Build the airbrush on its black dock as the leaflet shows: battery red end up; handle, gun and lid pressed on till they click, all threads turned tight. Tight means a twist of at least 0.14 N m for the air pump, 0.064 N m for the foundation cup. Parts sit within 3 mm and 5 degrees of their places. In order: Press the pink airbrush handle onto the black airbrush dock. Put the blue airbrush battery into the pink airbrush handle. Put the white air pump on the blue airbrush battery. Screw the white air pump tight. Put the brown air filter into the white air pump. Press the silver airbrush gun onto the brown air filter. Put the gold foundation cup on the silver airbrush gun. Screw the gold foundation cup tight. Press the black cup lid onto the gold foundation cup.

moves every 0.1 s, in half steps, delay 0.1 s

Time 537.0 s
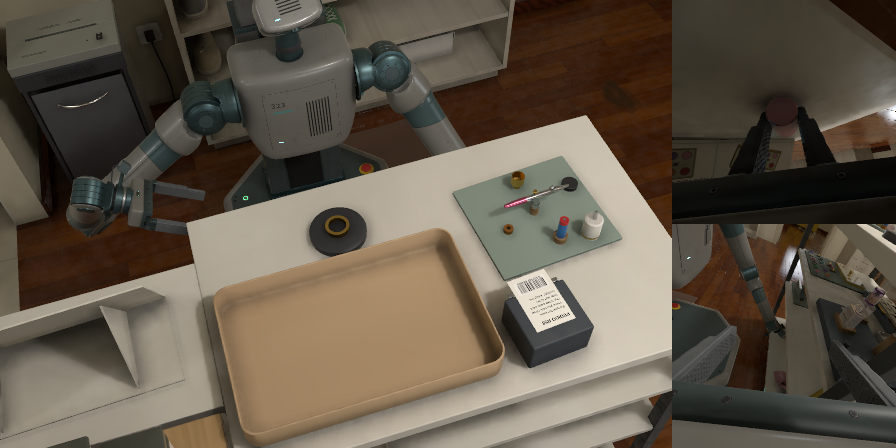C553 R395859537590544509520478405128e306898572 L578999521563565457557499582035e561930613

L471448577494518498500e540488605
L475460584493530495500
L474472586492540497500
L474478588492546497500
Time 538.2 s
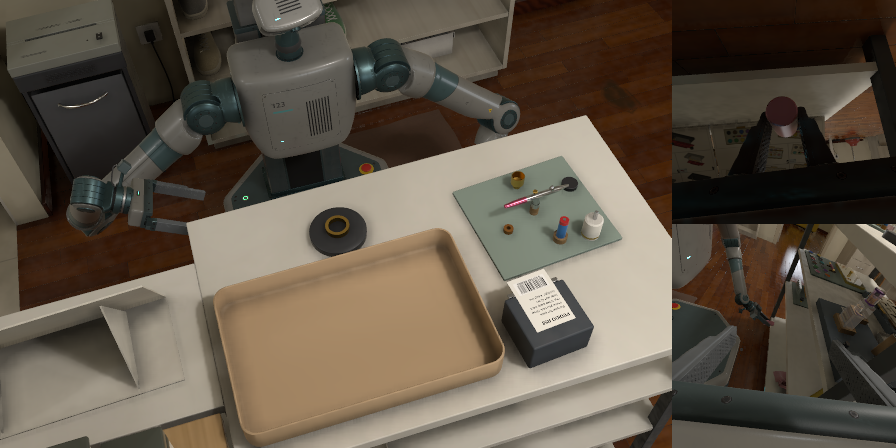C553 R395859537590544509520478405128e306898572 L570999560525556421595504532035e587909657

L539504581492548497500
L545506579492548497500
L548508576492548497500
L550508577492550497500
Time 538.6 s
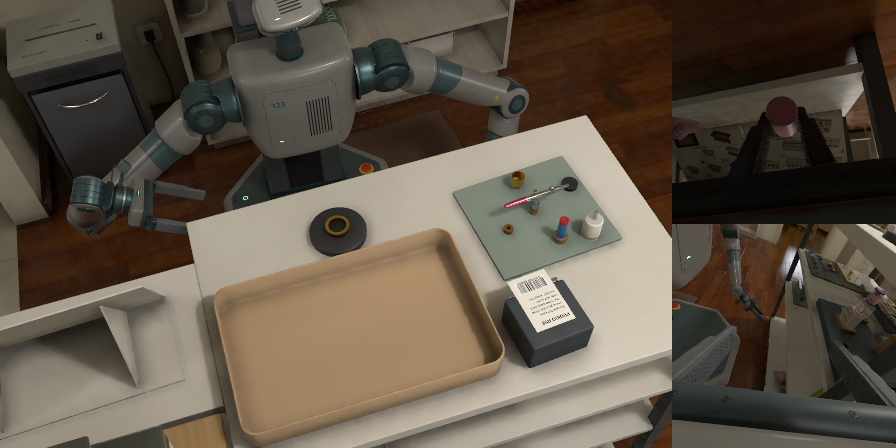C553 R395859537590544509520478405128e306898572 L576999573503552415600503506035e593900662

L548508576494550498500
L550508577494550500500
L543506570494546500500
L534506561496538501500
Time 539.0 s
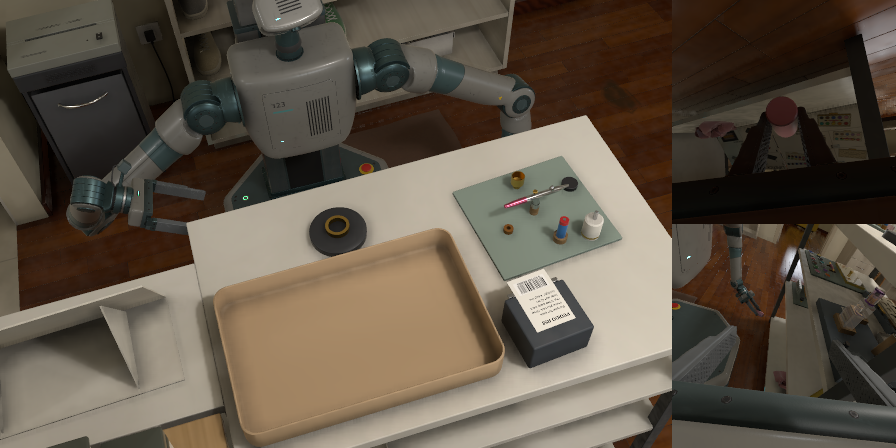C553 R395859537590544509520478405128e306898572 L584999585480549415597501478035e595897659

L522504541498526499500
L511502523
hold
L501498503
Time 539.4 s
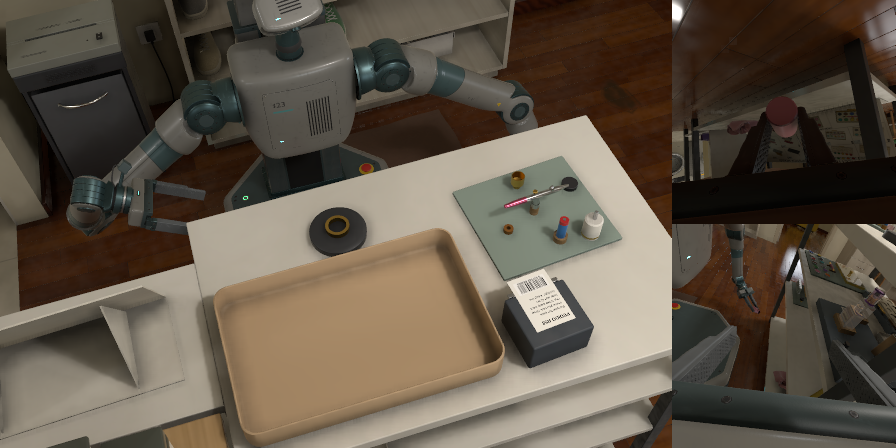C553 R395859537590544509520478405128e306898572 L589999593465547419592500461035e594899656

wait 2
L500496500
R499494502 L500492500e503494492
R499486502e501486498 L500484500e503488492
R499476502e501478498 L500476500e500478494
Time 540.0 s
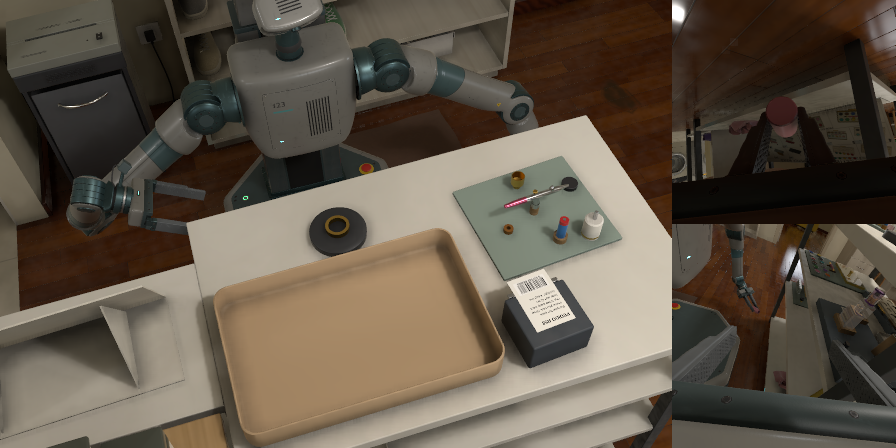C553 R395859537590544509520478405128e306898572 L589999594465547419592500461035e595899656

R499468502e500468500 L499468502e499470497
R499460502e500460500 L500460500e498464499
R498452499e500452500 L500452500e498456499
R498446499e500446500 L500444500e500446500
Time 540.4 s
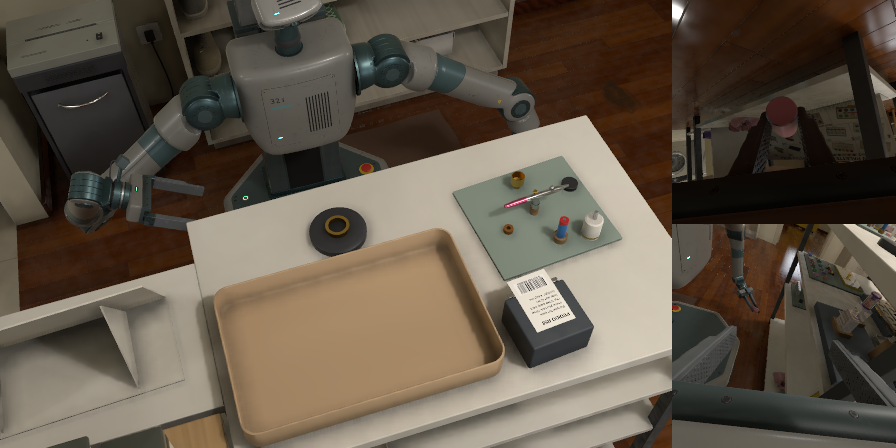C553 R395854537590544509520478405128e306893572 L589999594465547419592500461035e595894655

R497438501e499438497 L500436500e504438501
R499430502e496432494 L500428500e507430505
R499428502e496432494 L500428500e507430505
R499434502e497436497 L499434502e504436501
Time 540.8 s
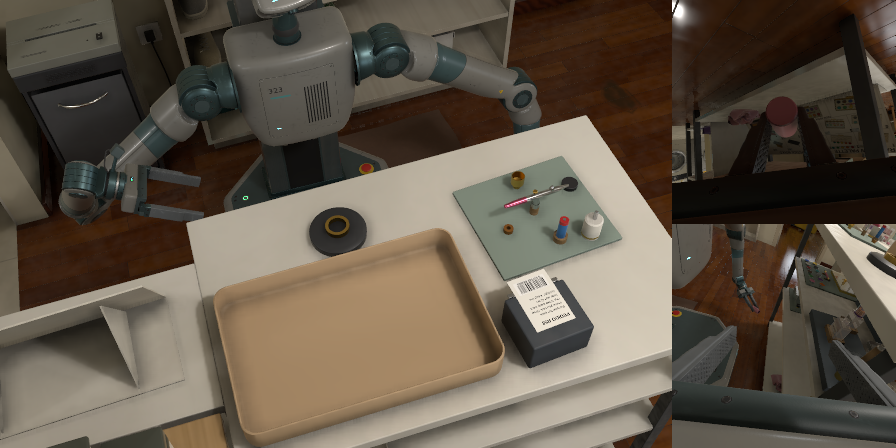C553 R395845537589544509520478405128e306884572 L589999593465547419592500461035e595885655

R499438502e499440497 L499438502e502440501
R499444502e500446500 L499444502e498446499
R499444502e500446500 L500444500e498446499
R499444502e500446500 L500444500e498446499
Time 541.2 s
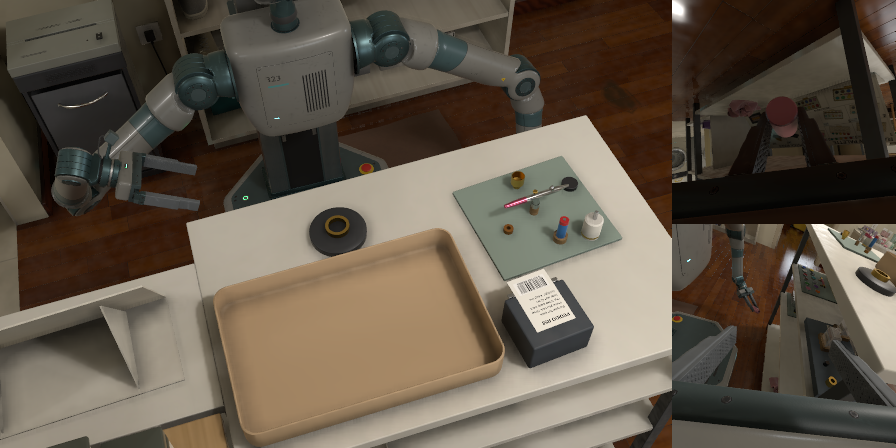C553 R395834537589544509520478405128e306873571 L589989594465547419592500461035e596874656

R499442502e500444500 L500440500e500444500
R499440502e501442498 L500438500e502442501
R499442502e500444500 L500440500e500444500
R499446502e502446501 L500444500e498448499
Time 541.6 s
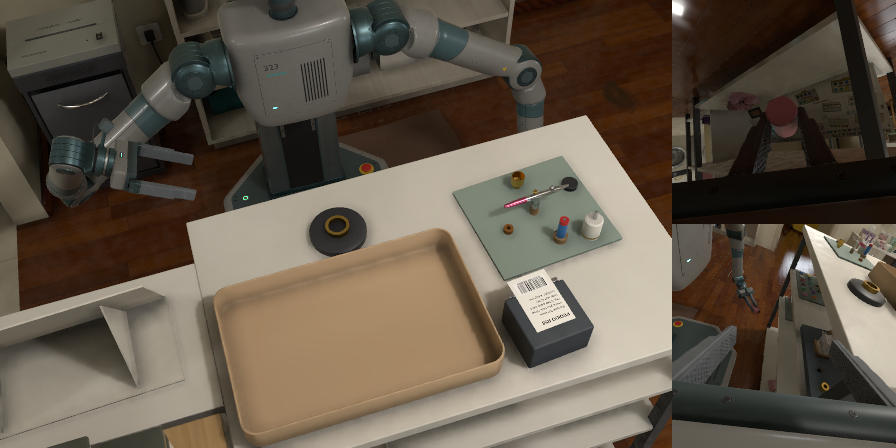C553 R395825537590544509520478405128e306864571 L589980593465547419592500461035e596865656

R499444502e500444500 L499442502e498446499
R497444501e502444501 L499444502e499446497
R497440501e500442500 L499440502e500442500
R497442501e500444500 L500442500e498444499
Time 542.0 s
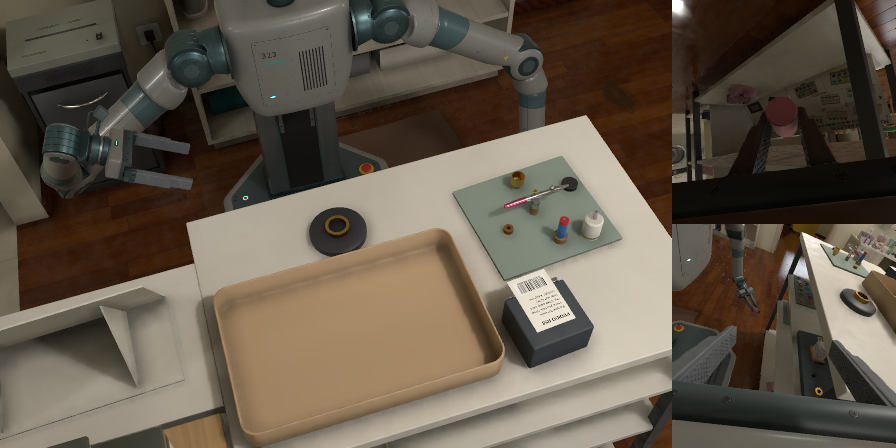C553 R396816537589544509520478405128e306855571 L589970594465547419592500461035e596856656

R499440502e499442497 L498438499e502442501
R499442502e499444497 L500440500e500444500
R499444502e500444500 L500442500e500446500
R499446502e502446501 L500444500e498448499
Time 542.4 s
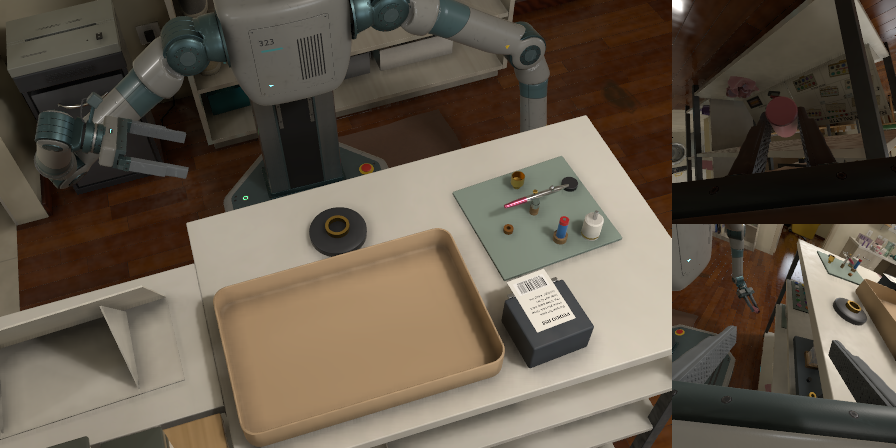C553 R395807537589544509520478405128e306846571 L589961593465547419592500461035e596846656

R499444502e500444500 L499442502e498446499
R499440502e500442500 L499440502e500442500
R499438502e499440497 L499438502e500440500
R499442502e500442500 L500442500e499444497
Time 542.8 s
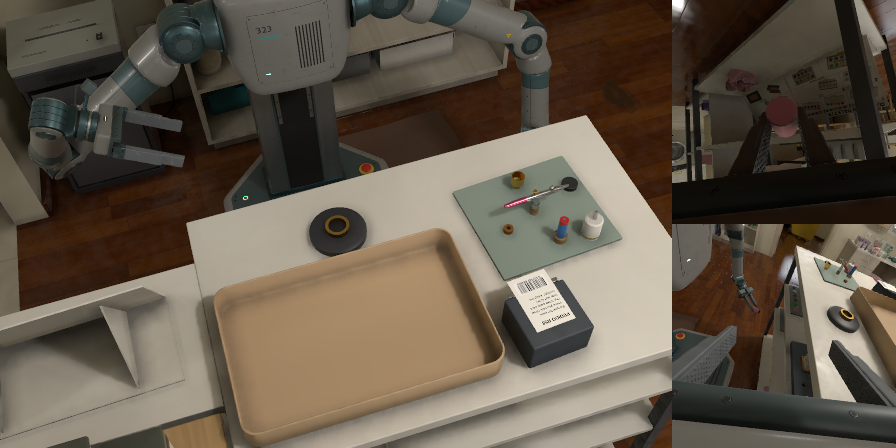C553 R395798537589544509520478405128e306836571 L589952593465547419592500461035e596837656

R499444502e500444500 L500442500e499446497
R497444501e500444500 L500442500e499446497
R497442501e500444500 L500442500e500444500
R497444501e500444500 L499442502e500446500
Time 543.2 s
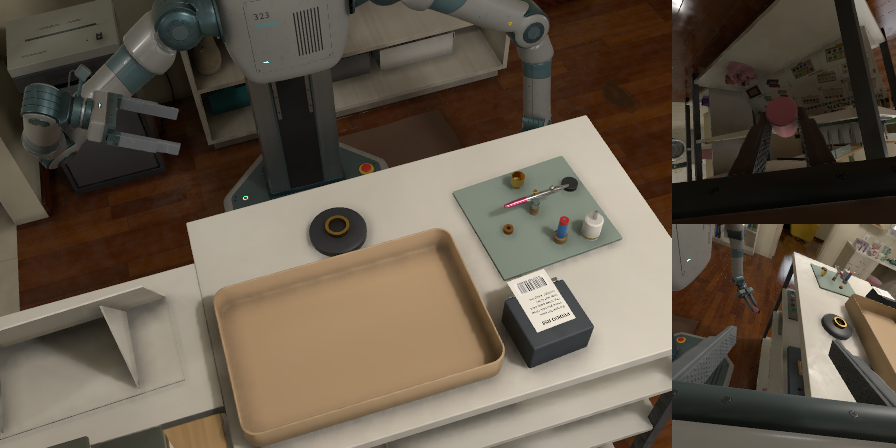C553 R396788537589544509520478405128e306827571 L589943593465547419592500461035e596828655

R499442502e501444498 L497442501e500444500
R499442502e501442498 L497440501e500444500
R499442502e500444500 L500440500e500444500
R499442502e500442500 L500440500e500444500
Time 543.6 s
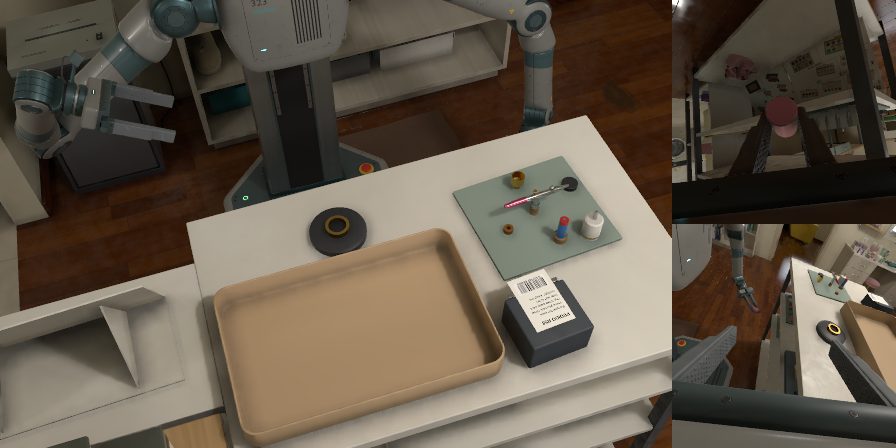C553 R395779537589544509520478405128e306818571 L589933593465547419592500461035e596819655

R499440502e500442500 L500440500e500444500
R499442502e500442500 L499442502e498444499
R499442504e500444500 L499442502e498446499
R497448503e501448503 L499446502e497450497
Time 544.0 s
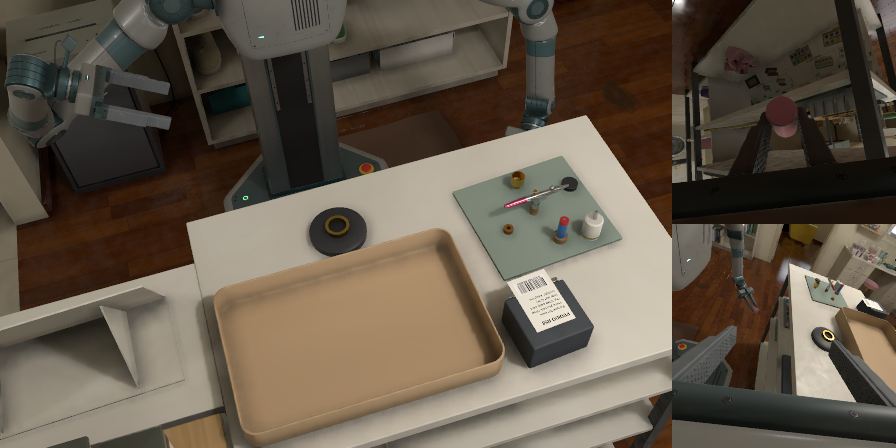C553 R396769537590544509520478405128e306808571 L589924593465547419592500461035e596809655

R497454501e505454504 L500452500e493456495
R497462501e505462504 L500460500e493466495
R499470502e503470503 L500470500e494474498
R499478502e500478500 L497478501e498482499
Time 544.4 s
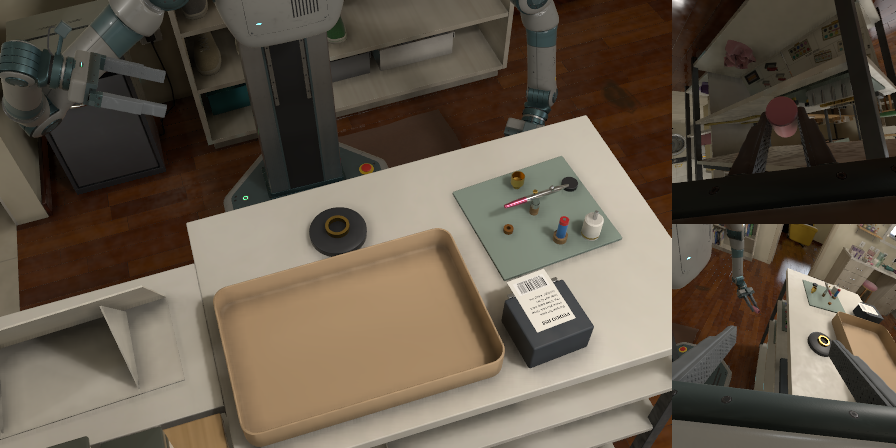C553 R395762537590544509520478405128e306801572 L589916593465547419592500461035e595802655

L497486501
hold
hold
hold
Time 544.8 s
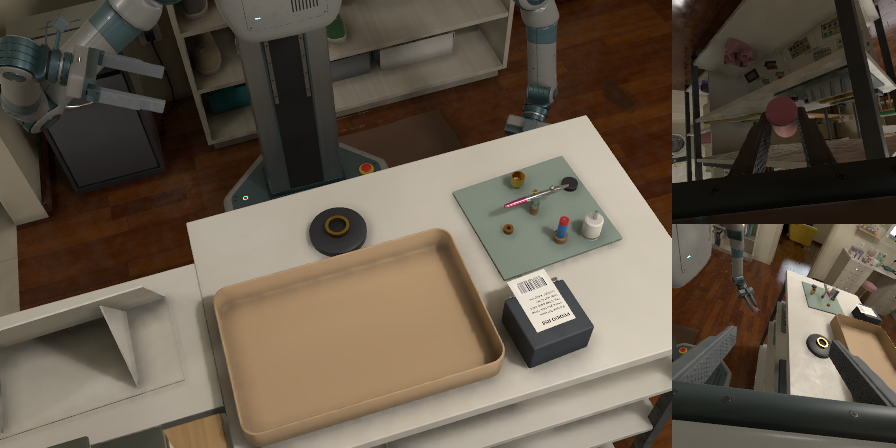C553 R396759537589544509520478405128e306798572 L589914594465547419592500461035e595799655

L511472506503510497500
L523446512510520495500
L541414521516532491500
L552394528521540488500
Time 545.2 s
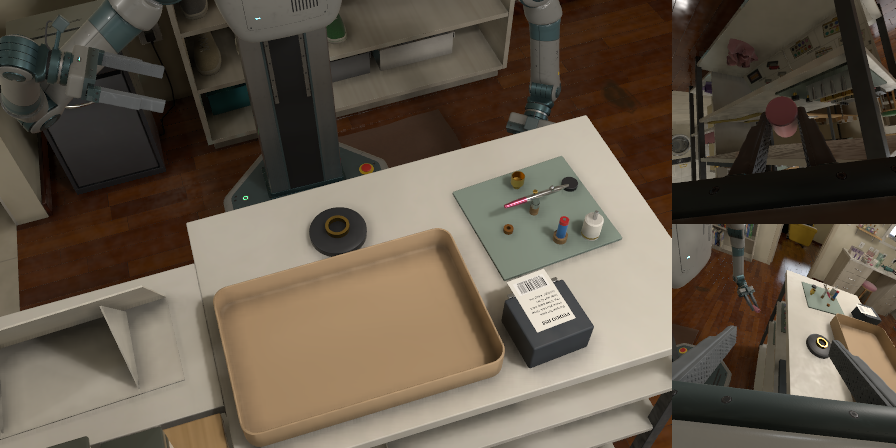C553 R396759537590544509520478405128e306798572 L590911594463549421590500457035e597795655

L561378532522544484500
L562372534523548483500
L562368534523548483500
L563366532522548480500
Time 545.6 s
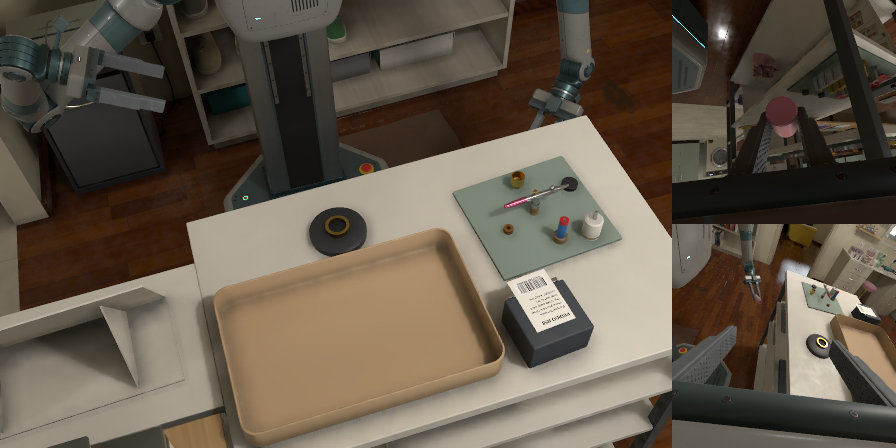C553 R396759537590544509520478405128e306798572 L599893598451561438578500437035e608772654

L559364531521548477500
L557362526519548477500
L550360520517548476500
L546358514515548476500
